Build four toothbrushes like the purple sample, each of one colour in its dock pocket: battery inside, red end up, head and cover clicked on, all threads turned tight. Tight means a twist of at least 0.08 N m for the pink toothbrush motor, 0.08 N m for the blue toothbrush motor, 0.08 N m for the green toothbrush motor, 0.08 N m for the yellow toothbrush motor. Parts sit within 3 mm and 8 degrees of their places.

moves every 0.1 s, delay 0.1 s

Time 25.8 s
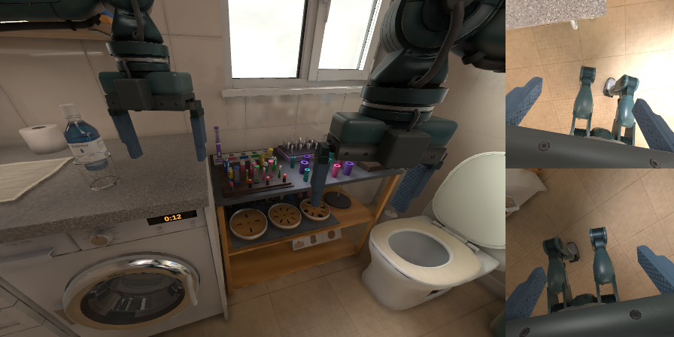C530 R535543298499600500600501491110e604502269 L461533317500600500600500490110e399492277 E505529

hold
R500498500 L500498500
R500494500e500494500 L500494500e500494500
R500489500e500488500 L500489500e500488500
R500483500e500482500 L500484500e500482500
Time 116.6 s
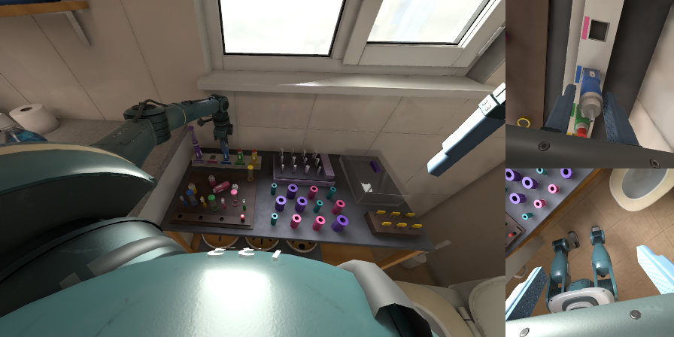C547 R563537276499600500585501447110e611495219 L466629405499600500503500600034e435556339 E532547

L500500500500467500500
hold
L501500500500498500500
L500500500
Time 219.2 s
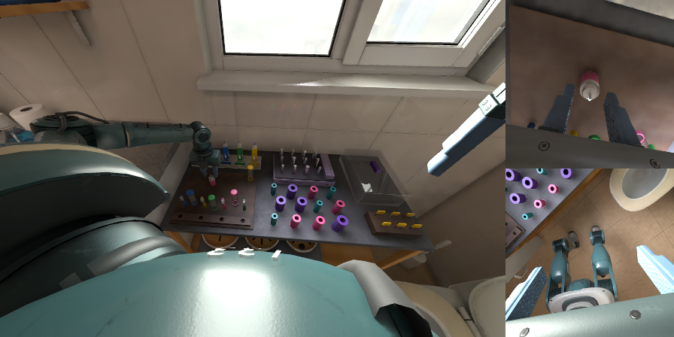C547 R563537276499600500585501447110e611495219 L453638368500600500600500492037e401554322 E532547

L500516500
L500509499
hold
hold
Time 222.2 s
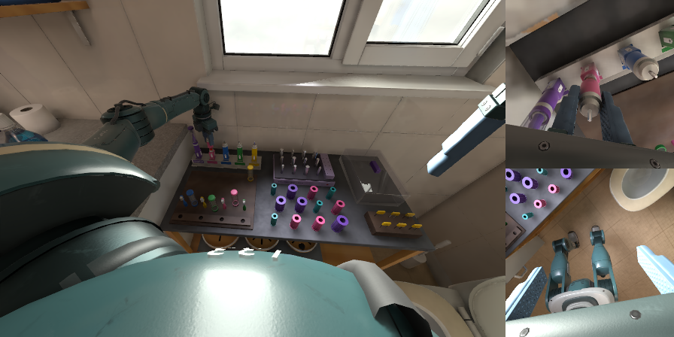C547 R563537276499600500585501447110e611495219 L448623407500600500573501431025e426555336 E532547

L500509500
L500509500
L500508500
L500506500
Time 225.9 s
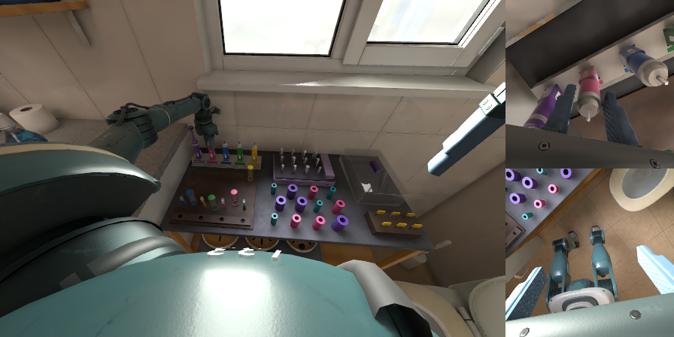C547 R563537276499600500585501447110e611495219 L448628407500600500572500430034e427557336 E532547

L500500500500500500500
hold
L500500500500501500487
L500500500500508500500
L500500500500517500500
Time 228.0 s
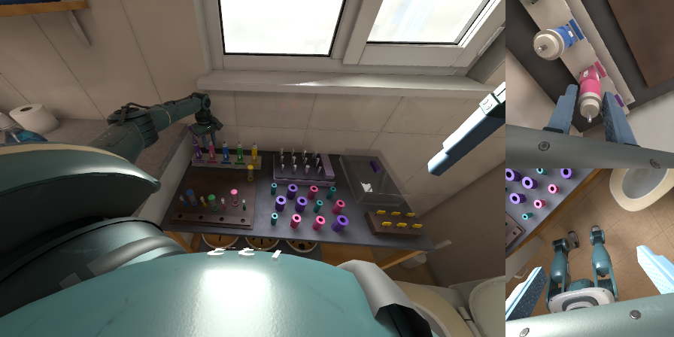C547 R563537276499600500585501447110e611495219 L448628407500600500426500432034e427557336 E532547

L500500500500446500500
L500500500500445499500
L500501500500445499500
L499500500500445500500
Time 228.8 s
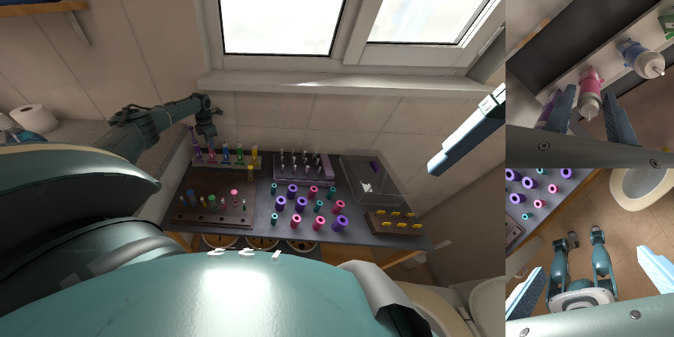C547 R563537276499600500585501447110e611495219 L449628407500600500570500428034e428557336 E532547

hold
hold
L500500500500508500487
L500500500500518500500
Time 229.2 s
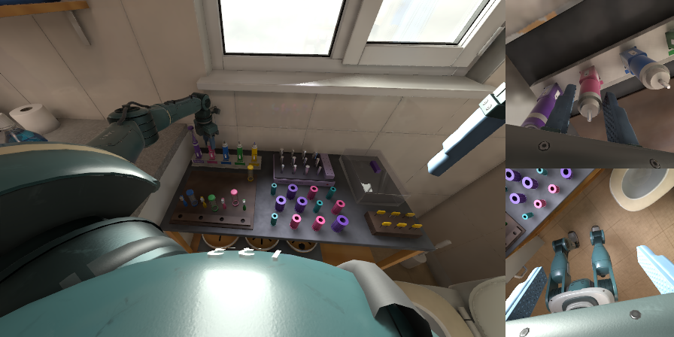C547 R563537276499600500585501447110e611495219 L448628407500600500573500431034e428556336 E532547

L500500500500533500500
L500500500500546500500
L500500500500552500500
L500500500500554500500
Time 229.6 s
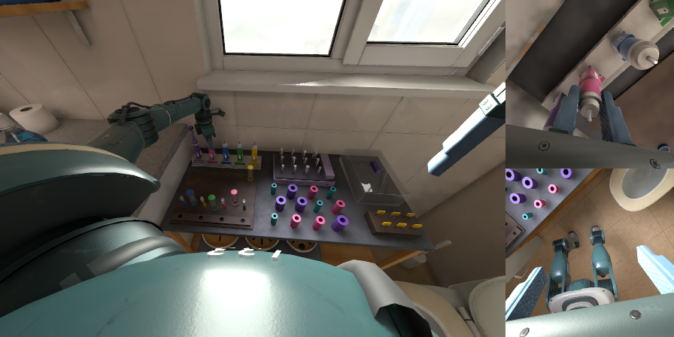C547 R563537276499600500585501447110e611495219 L448628407500600500535500406025e428557336 E532547

L500500500500554501500
L501500500500554501500
L500500500500554500500
L500500500500551500500e499497500
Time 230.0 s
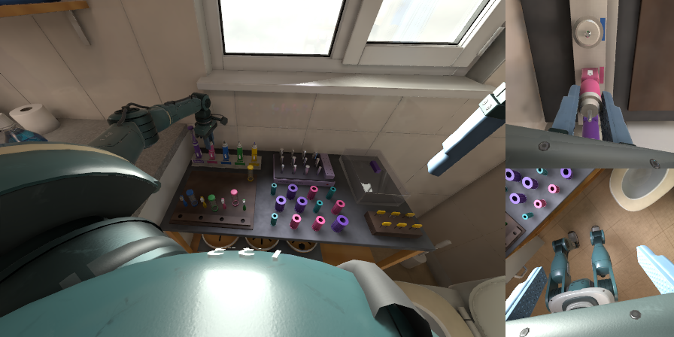C547 R563537276499600500585501447110e611495219 L448628407500600500458500409025e428557336 E532547

L500500500500532500500
hold
L500500500500502500500
hold
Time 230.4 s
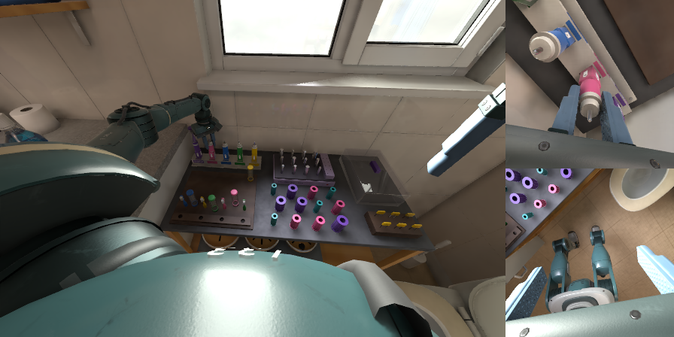C547 R563537276499600500585501447110e611495219 L448628407500600500421500439025e428556336 E532547

hold
L500500500500494500510
L500500500500486500509
L500500500500469500500
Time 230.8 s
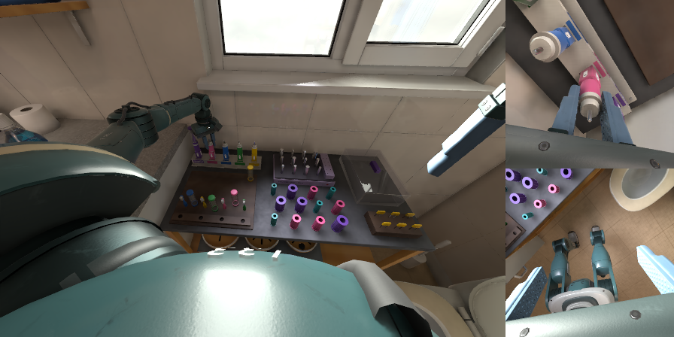C547 R563537276499600500585501447110e611495219 L448628407500600500424500435029e428556336 E532547

L500500500500454500500
L500500500500447500500
L500500500500445500500
L500500500500445500500e500497500
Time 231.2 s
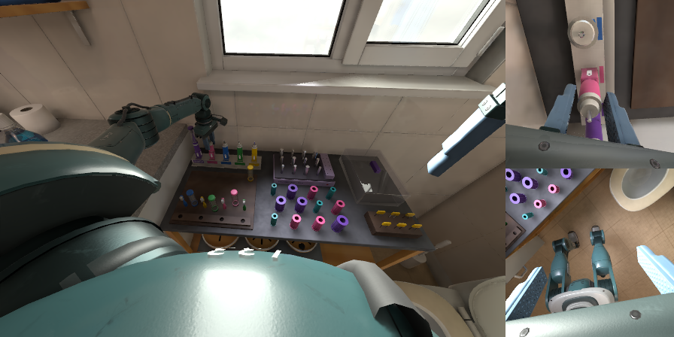C547 R563537276499600500585501447110e611495219 L448628407500600500481500402034e428557336 E532547

L500500500500445499500
L500500500501444500500
L500500500500448500500
L500500500500467500500
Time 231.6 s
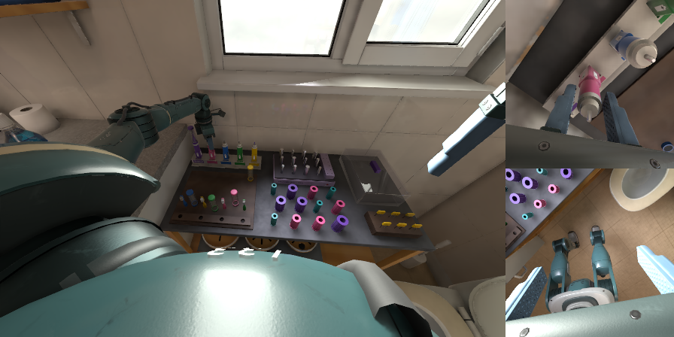C547 R563537276499600500585501447110e611495219 L448628406500600500558500418034e428557336 E532547

hold
L500500500500498500500
L500500500
hold
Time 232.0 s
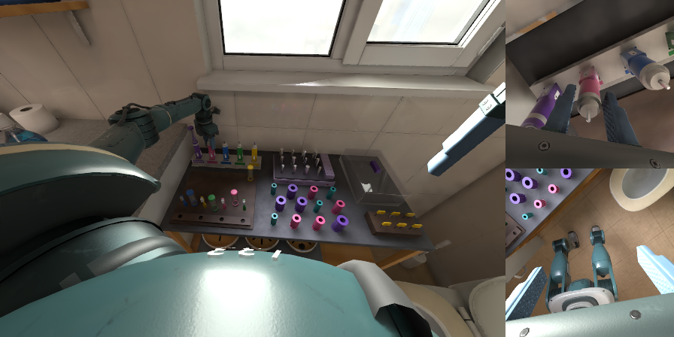C547 R563537276499600500585501447110e611495219 L448628407500600500573500432034e428557336 E532547

L500500500500502500487
L500500500500508500500
L500500500500517500500
L500500500500533500500
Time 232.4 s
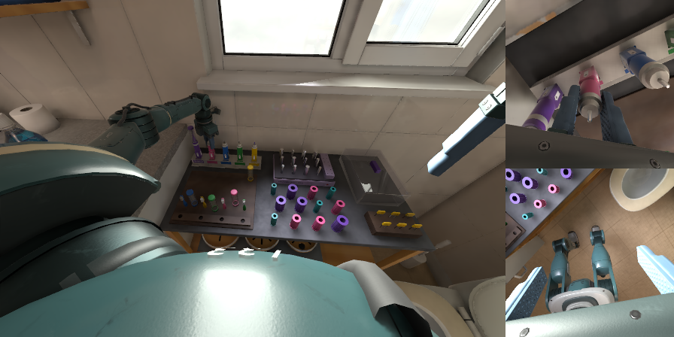C547 R563537276499600500585501447110e611495219 L448628407500600500570500428025e428557336 E532547

L500500500500546500500
L500500500500552500500
L500500500500554500500e500497501
L500500500500555500500
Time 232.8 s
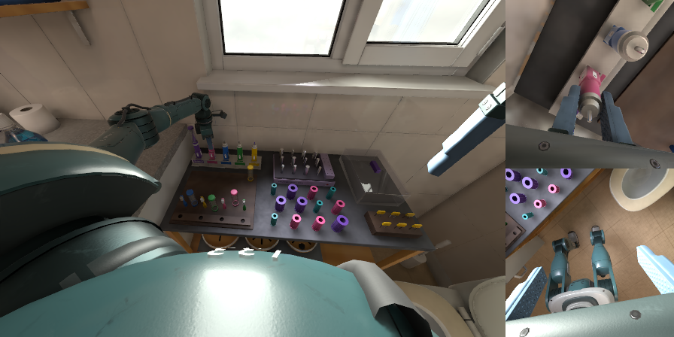C547 R563537276499600500585501447110e611495219 L448628406500600500517500401025e428557336 E532547

L500500500500554501500
L500500500500554501500
L500500500500551500500
L500499500500532500500
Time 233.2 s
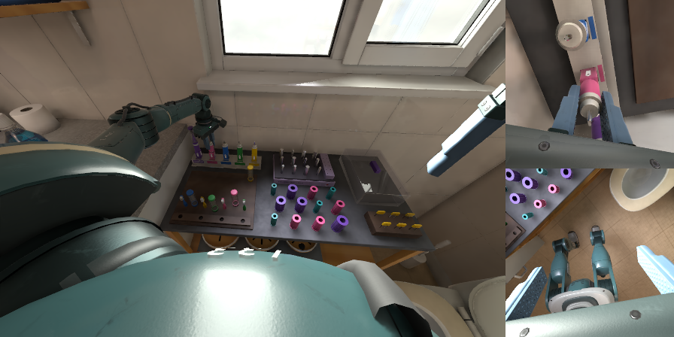C547 R563537276499600500585501447110e611495219 L448628406500600500433500425025e428557336 E532547

hold
hold
L500500500500500500500
hold
L500500500500499500510
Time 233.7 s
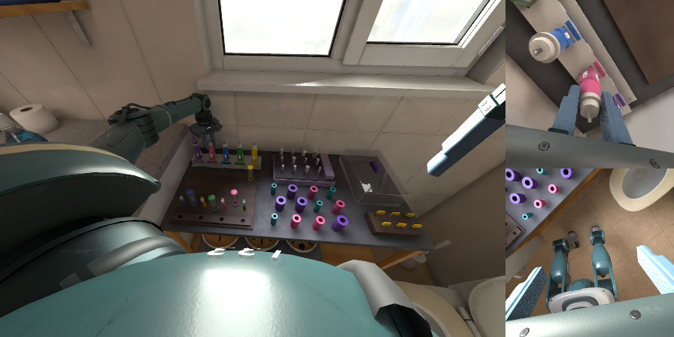C547 R563537276499600500585501447110e611495219 L448628406500600500420500439025e428557336 E532547

L500500500500495500509
L500500500500487500500
L500501500500470500500
L500500500500454500500e500498500
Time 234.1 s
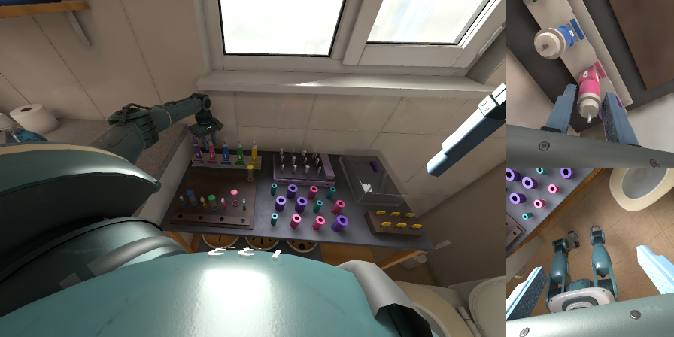C547 R563537276499600500585501447110e611495219 L448628406500600500430500428034e428557336 E532547

L500500500500446500500
L500499501501445500500
L500501500501444499500
L499500500500445499500
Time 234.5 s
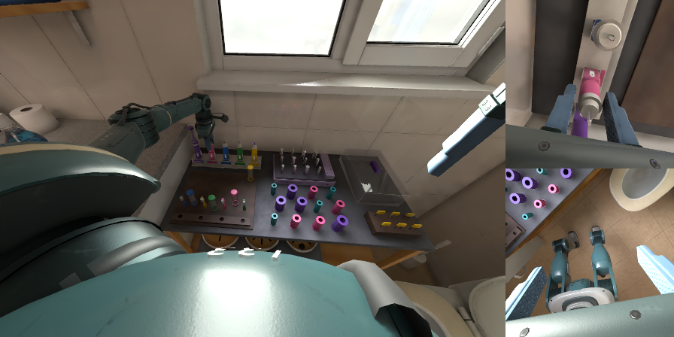C547 R563537276499600500585501447110e611495219 L448628407500600500501500400034e428557336 E532547

L500500500500445500500e501498501
L501500500500449500500
L500500500500467500500
L500500499500487500500
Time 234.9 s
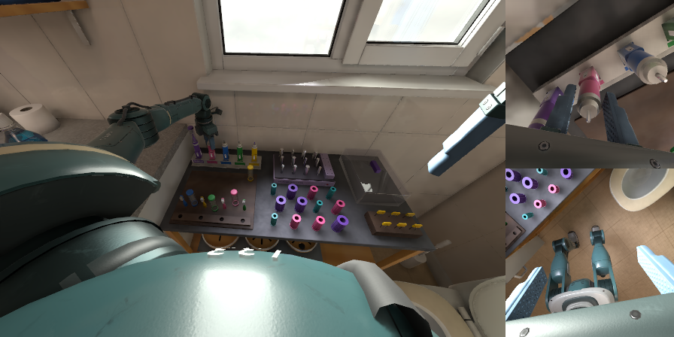C547 R563537276499600500585501447110e611495219 L448628407500600500569500428034e428557336 E532547

hold
hold
L500500500500508500487
L500500500500518500500
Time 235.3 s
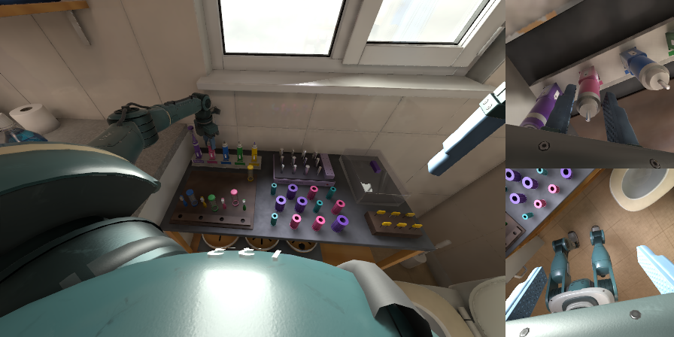C547 R563537276499600500585501447110e611495219 L448628406500600500572500431034e427557336 E532547

L500500500500534500500
L500500500499547500500
L500500500499552500500
L500500500500553500500
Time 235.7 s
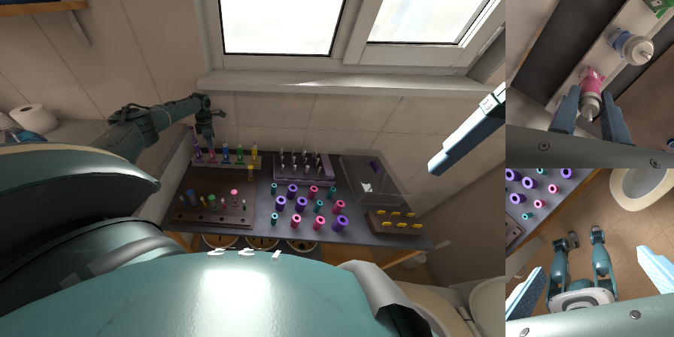C547 R563537276499600500585501447110e611495219 L448628406500600500526500403025e428557336 E532547

L500500500500554500500e499497500
L500500500500555500500
L500500500500554500500
L500500500500550500500
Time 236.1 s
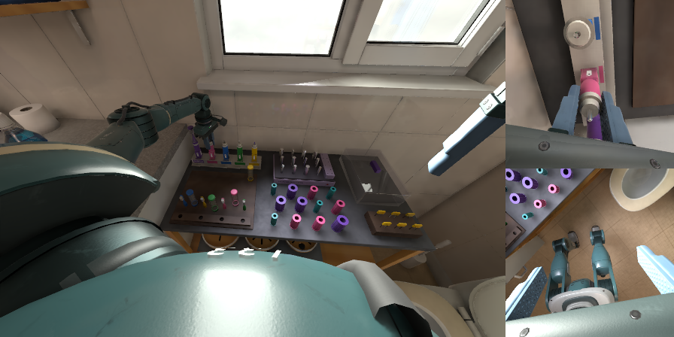C547 R563537276499600500585501447110e611495219 L448628406500600500449500414025e428556336 E532547

L500500500500532500500
hold
L500500500500502500500
hold
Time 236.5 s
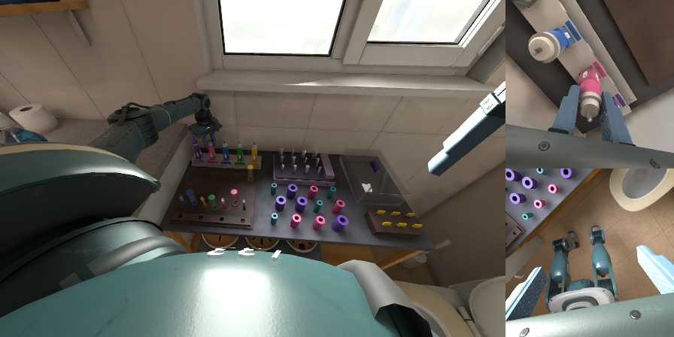C547 R563537276499600500585501447110e611495219 L448628406500600500420500439025e427557336 E532547

hold
L500500500500494500510
L500500500500486500509
L500500500500470500500
L500500500500454500500e500498500
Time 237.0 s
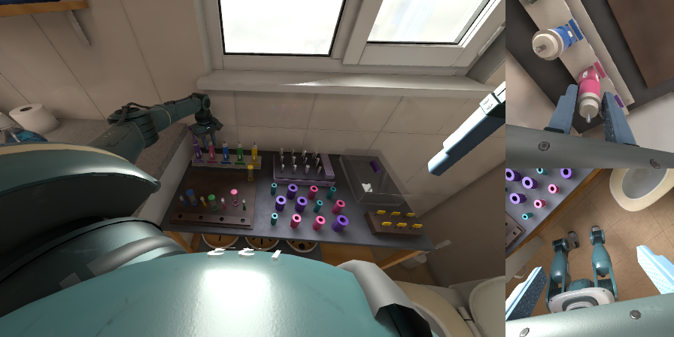C547 R563537276499600500585501447110e611495219 L448628406500600500427500432034e428557336 E532547

L500500500500446500500
L500500500501444500500
L500501500500444500500
L500500500500445500500
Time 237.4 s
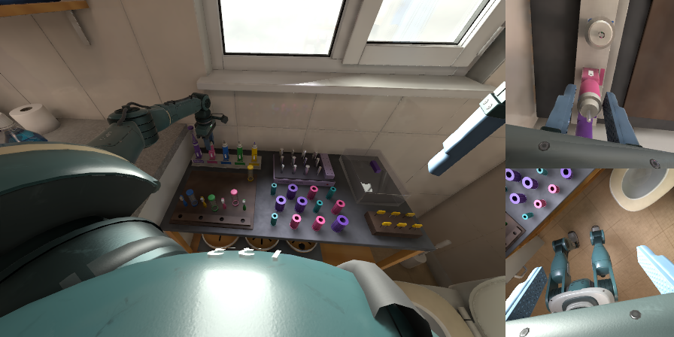C547 R563537276499600500585501447110e611495219 L448628406500600500491500400034e427557336 E532547

L500500500500445500500
L500500500500449500500e501498500
L500500500500467499500
hold
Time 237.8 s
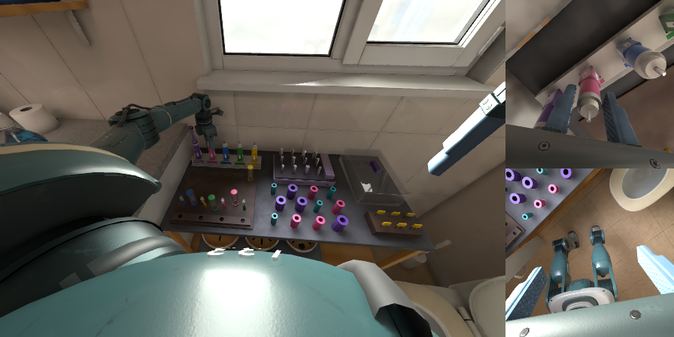C547 R563537276499600500585501447110e611495219 L448629406500600500565500424034e428557336 E532547

L500500500500498500500
L500500500
hold
hold
